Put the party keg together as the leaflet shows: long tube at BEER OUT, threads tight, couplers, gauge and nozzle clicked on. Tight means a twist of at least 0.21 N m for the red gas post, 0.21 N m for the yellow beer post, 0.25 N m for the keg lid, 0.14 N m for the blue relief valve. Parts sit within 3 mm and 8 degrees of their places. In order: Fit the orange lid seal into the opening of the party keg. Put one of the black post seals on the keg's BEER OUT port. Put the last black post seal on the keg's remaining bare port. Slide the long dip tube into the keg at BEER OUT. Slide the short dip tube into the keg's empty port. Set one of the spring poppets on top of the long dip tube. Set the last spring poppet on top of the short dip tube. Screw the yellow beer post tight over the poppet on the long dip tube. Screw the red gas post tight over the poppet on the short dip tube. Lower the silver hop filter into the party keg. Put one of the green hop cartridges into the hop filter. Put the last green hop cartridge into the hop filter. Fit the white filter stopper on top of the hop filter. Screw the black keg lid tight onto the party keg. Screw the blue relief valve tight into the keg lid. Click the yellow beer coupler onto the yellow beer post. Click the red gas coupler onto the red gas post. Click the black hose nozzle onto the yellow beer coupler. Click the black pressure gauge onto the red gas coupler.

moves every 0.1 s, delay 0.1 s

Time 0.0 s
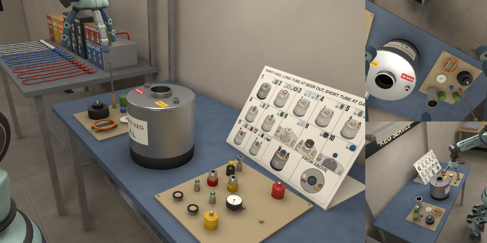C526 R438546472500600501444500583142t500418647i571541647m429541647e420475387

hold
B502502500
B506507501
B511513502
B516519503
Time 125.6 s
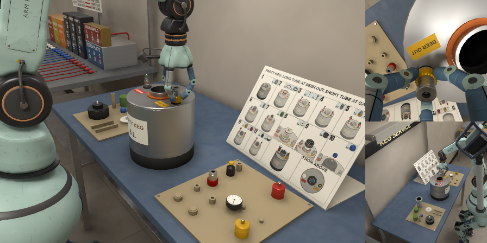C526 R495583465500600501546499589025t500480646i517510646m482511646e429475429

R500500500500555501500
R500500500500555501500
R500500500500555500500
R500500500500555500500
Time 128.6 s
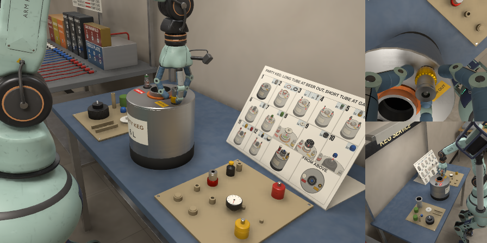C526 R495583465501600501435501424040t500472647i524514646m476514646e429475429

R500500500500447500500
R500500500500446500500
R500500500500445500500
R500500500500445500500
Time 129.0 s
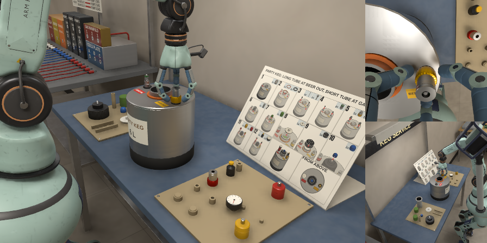C526 R495583465500600500510500400040t500472647i524514646m476514646e430475429

R500500500501445500500
R500500500501445500500
R500500500500446499500
R500500500500445499500
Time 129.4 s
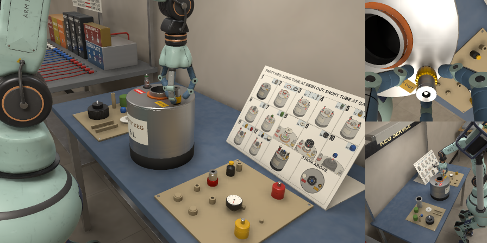C526 R495583465500600501580500440040t500472647i525514646m476514646e430475429

R500500500500446500500
R500500500500446500500
R500500500500445500500
R500500500500446500500
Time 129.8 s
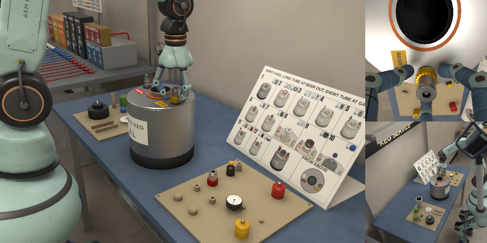C526 R495583465501600501598499519040t500472647i525514646m476514646e429475429

R500500500500445500500
R500500500500446500500
R500500500500446500500
R500500500500446500500
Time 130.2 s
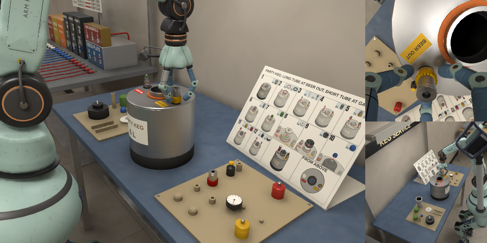C526 R495583465500600501552499585040t500472647i525514646m476514646e429475429

R500500500500446499500
R500500500500446499500
R500500500500445500500
R500500500500445500500
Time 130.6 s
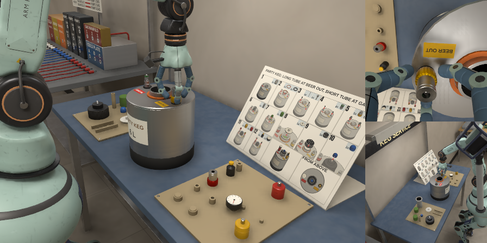C526 R495583465501600501473500596040t500472647i525514646m476514646e429475429

R500500500500446500500
R500500500500459500500
R500500500500480500500
hold
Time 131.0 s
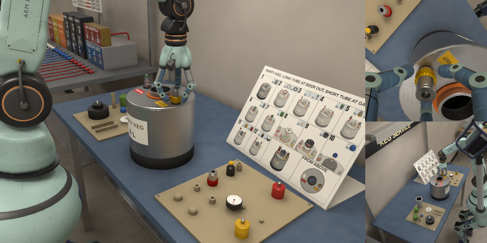C526 R495583465500600501418500558040t500472647i525514646m476514646e430475430

hold
Rt500506499i496498500m503498500
hold
Rt500505500
Rt500504500i496498500m503498500
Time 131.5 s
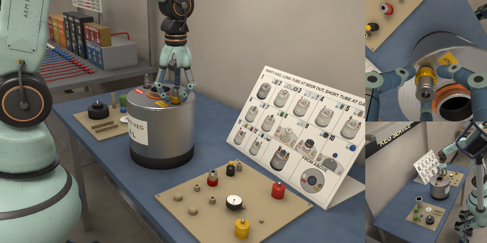C526 R495583465500600500418500557034t500476646i522513646m478513646e430475430

Rt500504500i496498500m503498500
Rt500499500i496498500m503498500
Rt500499500i499499500m499500500
R500500501t500506498i495497498m505497498
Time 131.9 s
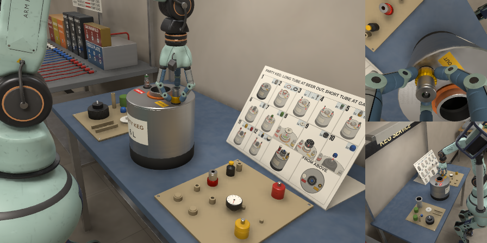C526 R495583465500600500418500557029t500477647i519511647m480512647e430475430

Rt500511496i488493494m512493495
Rt500513495i486492493m514492494
R500500500500503500500t500509496i489494494m510494495
R500500500500522500500t500509496
R500500500500542500500
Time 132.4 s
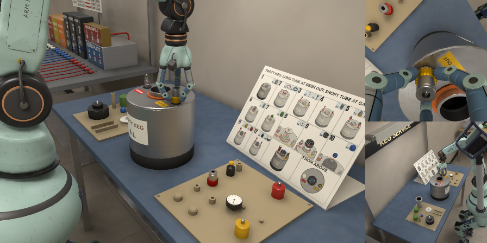C526 R495583465500600500419500558025t500479646i518510646m482511646e430475430

R500500500500550500500t500510496i488494494
R500499500500552500500t500511495i486493493m511492494
R500499500500553500500t500512495i484492492m513491493
R500500500500552500500
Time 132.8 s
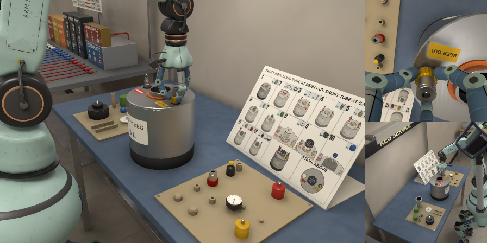C526 R495583465501600501476500597025t500480646i518510646m482511646e430475429

R500500500500553501500
R500499500500553501500
R500499500500552500500
R500500500500552500500
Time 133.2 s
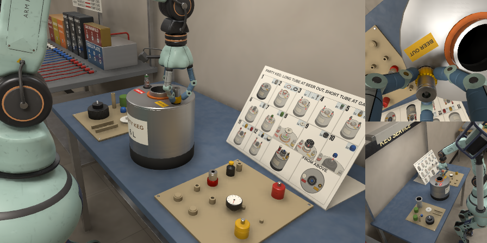C526 R495583465500600501553499585025t500480646i518510646m482511646e430475430

R500500500500552500500
R500499500500553500500
R500499500500552500500
R500500500500553500500i483493492m513490493
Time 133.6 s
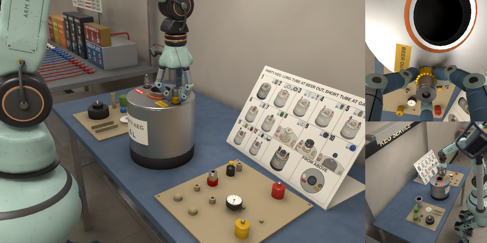C526 R495583465501600500598499522025t500480646i518510646m482511646e430475430

R500500500500553500500
R500499500500548500500
R500499500500530500500
R500500500501511500500
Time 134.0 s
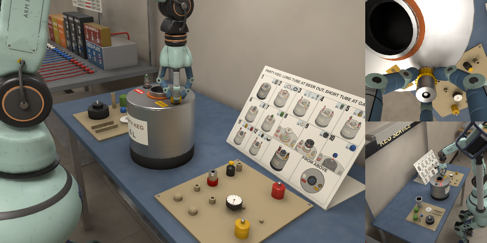C526 R495583465501600500585500448025t500480646i518510646m482511646e430475430

hold
R500499500500500500500
hold
R500500500500503500500t500516492i480490489m517488490
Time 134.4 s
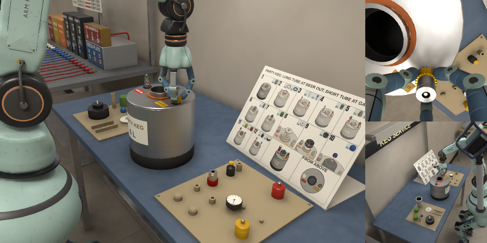C526 R495583465501600501580500439025t500480646i518510646m482511646e430475429

R500499500500519500500t500526485i469484478m529482479
R500499500500536500500t500532480i462480469m535478471
R500499500500544500500t500532479i462480468m535478470
R500499499500545500500
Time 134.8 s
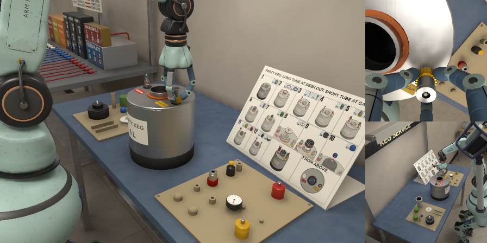C526 R495583465501600501559500420023t500481646i517510646m483511645e430475430

R500499499500546501500
R500499500500543501500m533476471
R500499500500527500500t501531480i459484468
Ri458486468m529472472
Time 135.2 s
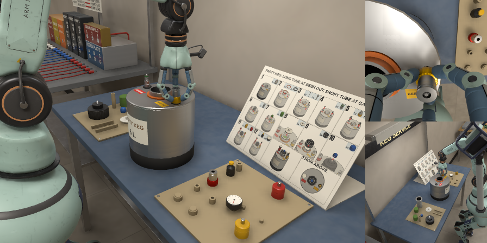C526 R495583465500600501497501400023t500481645i520506645m487515645e430475430

R501499499500502500500t501530480i457488468m527470472
hold
Rt501524486i465488476m524477479
R501498499t500509496i487496495m508491495
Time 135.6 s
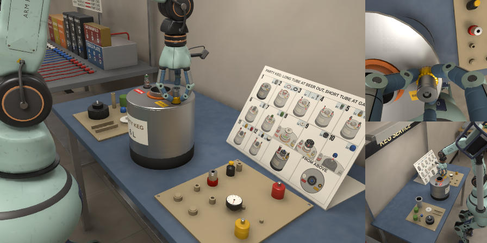C526 R495583465500600501489501401023t500481645i520505645m488515644e430475430

Rt500499500i501500500m499501500
R501497499t500497500i502502500m497502500
Rt500496500i503503500m496502500
R500498500t500493500i505507500m491501501
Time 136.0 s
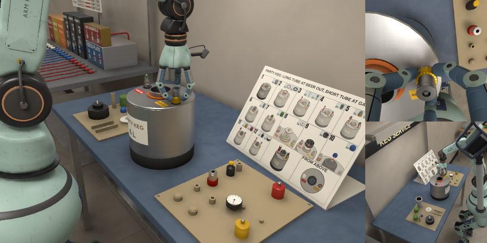C526 R495582465501600501489501401029t500478646i522506646m485517645e429475429

R500497500t500492500i504507500m491499501
R500492500t500495501i502506501
R500486500m496498501
R500480500i500502501
